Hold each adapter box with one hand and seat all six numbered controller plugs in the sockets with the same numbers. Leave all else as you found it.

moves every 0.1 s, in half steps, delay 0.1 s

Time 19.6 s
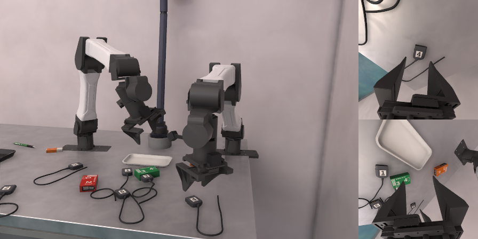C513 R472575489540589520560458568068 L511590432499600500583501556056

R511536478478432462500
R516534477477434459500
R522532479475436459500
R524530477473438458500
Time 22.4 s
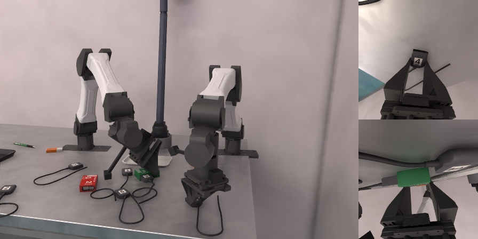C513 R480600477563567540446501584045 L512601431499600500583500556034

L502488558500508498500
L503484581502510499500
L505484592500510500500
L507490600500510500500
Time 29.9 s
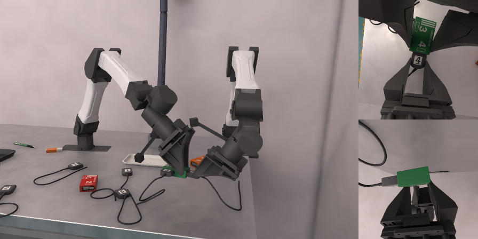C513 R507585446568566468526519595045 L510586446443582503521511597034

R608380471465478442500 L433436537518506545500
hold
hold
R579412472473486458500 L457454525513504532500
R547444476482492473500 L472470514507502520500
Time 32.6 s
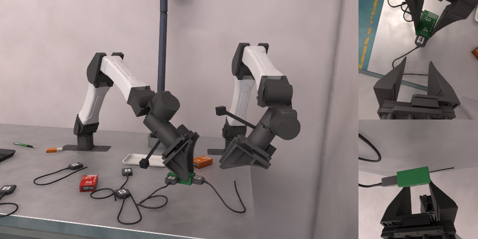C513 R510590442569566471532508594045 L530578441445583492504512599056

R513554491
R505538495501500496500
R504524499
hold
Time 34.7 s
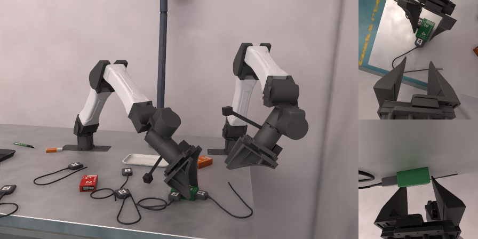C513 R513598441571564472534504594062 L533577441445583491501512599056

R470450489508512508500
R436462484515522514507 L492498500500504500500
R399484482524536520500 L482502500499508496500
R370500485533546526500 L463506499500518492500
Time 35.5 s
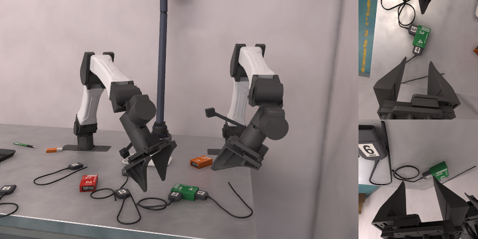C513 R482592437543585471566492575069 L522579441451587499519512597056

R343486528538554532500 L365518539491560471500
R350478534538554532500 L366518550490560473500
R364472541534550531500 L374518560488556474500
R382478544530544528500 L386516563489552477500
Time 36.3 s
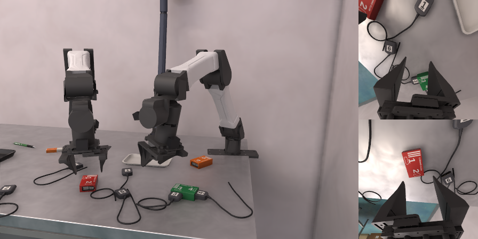C513 R435588449498600498597503523069 L479584457482598508577509564056

L497502505499504498500
hold
hold
R502512499500502502488
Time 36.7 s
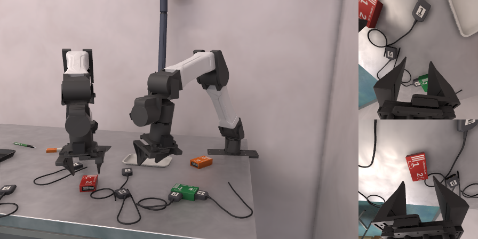C513 R433590450497600500598503521069 L476584459483598508579509561056

R504528499
R504542501
R503548503
R502542500
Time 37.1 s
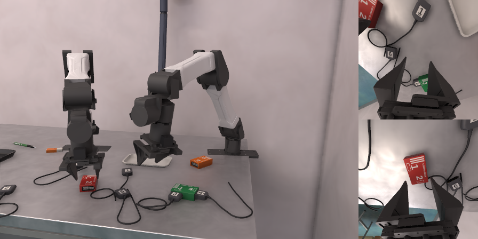C513 R434595450497600500598503519057 L476584459483598508579509561056

R500528498500500500460
R500516498500500500460
R500510500500500500490
R500508500500500502490
R500508500500500502490
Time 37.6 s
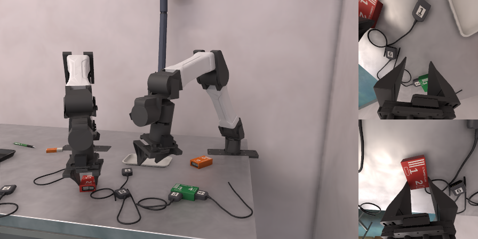C513 R434599450496600500598504521045 L477584459483598508579509561056

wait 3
R498502500502500500500
R498488500 L500502500
R496472499500502500500 L495502505499504498500
R479462495500506500500 L477504517495514495500
R459456490500512500500 L455506534492524492500
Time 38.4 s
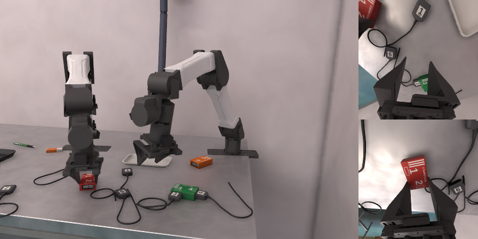C513 R434597450496600500598504520045 L476584459484598508579509560056

R432460485500520500500 L432512558489534487500
R417468484500526500500 L420518573487542485500
R423480487500524500500 L429524573487540485500
R441490490500518500500 L444528561491534486500
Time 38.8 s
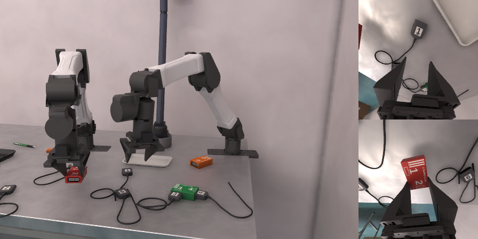C513 R423590447496600500600504509045 L465586469491600504590507543056

R464496495500510500500 L468528540497522487500
R484496498 L485524521500512490500
L496516509
hold
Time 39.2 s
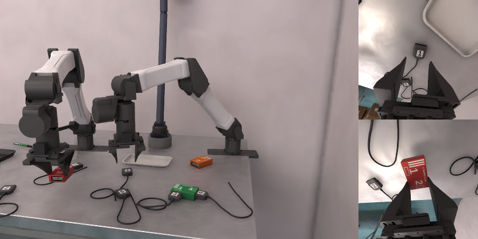C513 R415589446496600500600504500045 L457590477499600501596501529056

hold
L503516497500500500500
L503528497500498502500
L503540497500498502500
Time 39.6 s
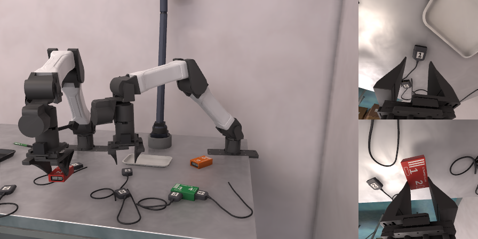C513 R415589446496600500600504500045 L457592477499600501596500528056

L501542496500498502500
L499532496
L499522498
hold
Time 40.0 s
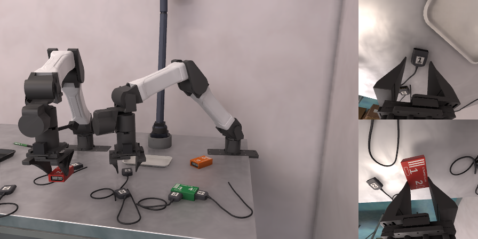C513 R415589446496600500600504500045 L457599477498600501596501529056

hold
hold
L500504502502500500460
L500504502502500500460
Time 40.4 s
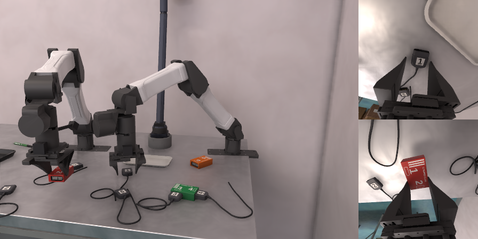C513 R415589446496600500600504500045 L457600476498600501596501529056

L500502500502498500460
L500502500500498500490
L500504500500500500490
L500504500500500500490
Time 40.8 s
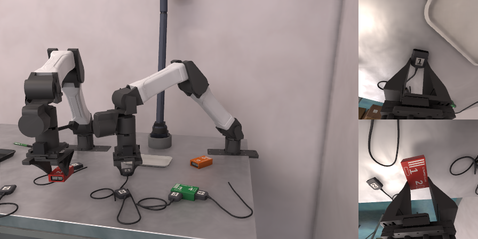C513 R415589446496600500600504500045 L457600477498600501596501529034

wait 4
R508500492495502495500 L500494500
R517504480489506487500 L500482502
R533506459477510478500 L499464498501498502500
R545504443465514467500 L497450487502492507500
R555492427455516458500 L495452470504484517500
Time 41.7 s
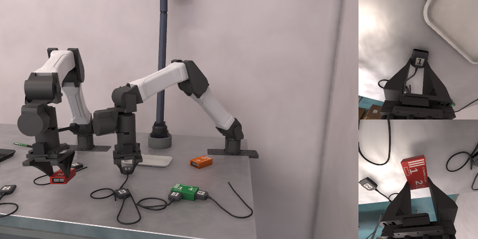C513 R418590442503600493600497497045 L457597476498600502595501530034

R560480422448516452500 L497466446504474528500
R560462424447512448500 L504484417505464540500
R556448431447508448500 L511494396504456550500
R552430445449502448500 L525494387505454557500
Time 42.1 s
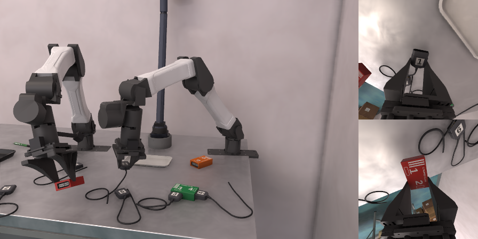C513 R428588428528588462594467494045 L457591467482598503589515543034

R553420459449496448500 L538486386502456560500
R565410479452488451500 L555480392500460560500
R578408500455480456500 L564472404496464559500
R591410524458472459500 L566464432494472558500
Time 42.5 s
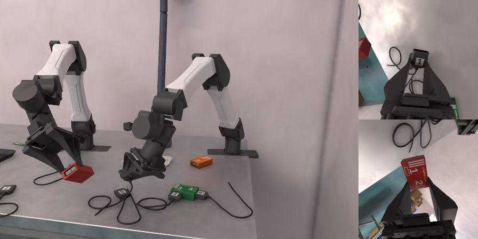C513 R438574420553558438579439511045 L464590446448585494562543566034

R604412546460464461500 L561454461492480560500
R605414569461458466500 L547448501489494561500
R598416588462454468500 L537442536487504561500
R590420604466452471500 L534440570486514558500
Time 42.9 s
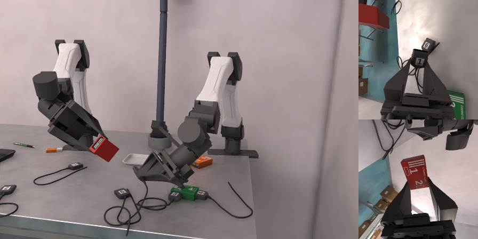C513 R456559427576527441557430542045 L475583437422560481532564570034

R583426617467450474500 L538438591485520554500
R574436627467448475500 L539438604482524547500
R564446635468448478500 L534438605484526539500
R549454639470448480500 L515430592487522530500
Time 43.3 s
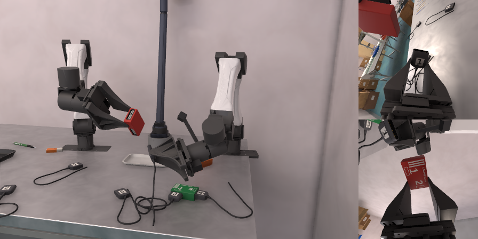C513 R472546447594502465528434570045 L482572452405528486514578560034

R534462638471452485500 L495422571491518520500
R520474620474460488500 L480426547
R510482593482470491500 L474440531
R503490556489482495500 L479462520500500500500
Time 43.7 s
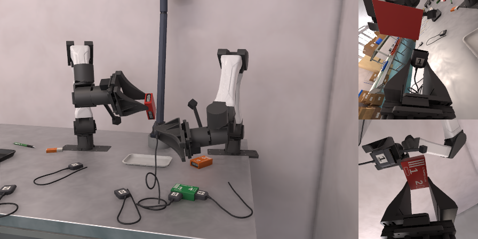C513 R479539471599488495497447585045 L482559465401513496509584553034

R501494529 L487480513
hold
hold
R500498502
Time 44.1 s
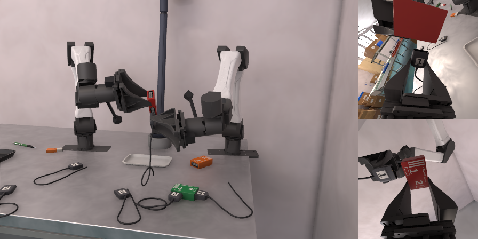C513 R480538479599486504490451587045 L479554468401513496509584553034

hold
hold
hold
hold
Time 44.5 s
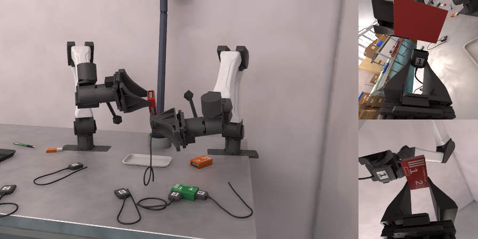C513 R480538479599486504490451587045 L479554468401513496509585553034

hold
hold
hold
hold
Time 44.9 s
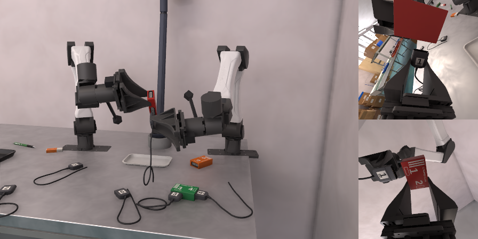C513 R480538479599486504490451587045 L479554468401513496509585553034

hold
hold
hold
L501496506501498502500
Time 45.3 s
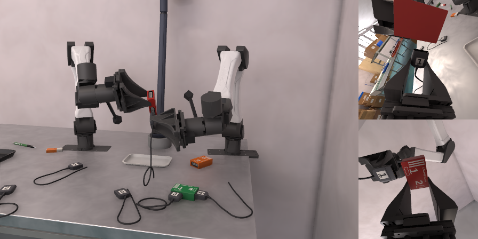C513 R480538479599486504490451587045 L479554468401513496509584553034

L499492514501496504500
L497488520501494506500
L497486522501494506500
hold
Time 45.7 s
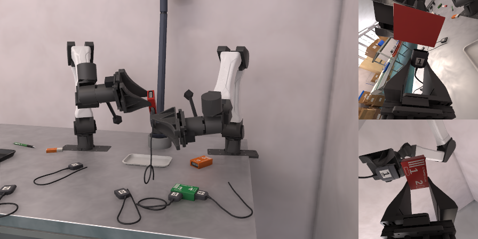C513 R480538479599486504490451587045 L479553471401511495506584553034

L499494506
hold
hold
hold
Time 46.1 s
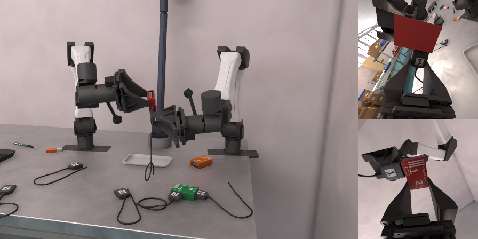C513 R480538479599486504490451587045 L479552472401509493504584554034

hold
L501496502
L501496504499500498500
L501496506
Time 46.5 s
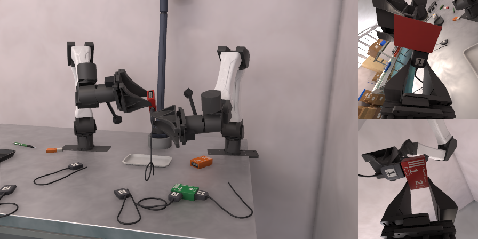C513 R480538479599486504490451587045 L479552473401509493504584554034

L500496508
R499500494499504498500 L501492515498504501500
R499502485499510498500 L501490523497510503500
R502500482 L501490523497512503500
